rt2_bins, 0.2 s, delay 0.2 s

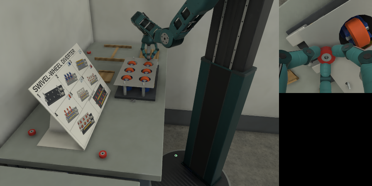R -7 -440 98, 0 0 -100, 96 -29 0, 20, tips 0 -18 151, 17 10 152, -15 9 151. Base. Camera 805 467 632, -53 -65 -55, -78 63 1

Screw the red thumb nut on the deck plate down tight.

0 128 128 128 128 128 142 214 128 125 128 130 129 128 126 129 129 128 128 128
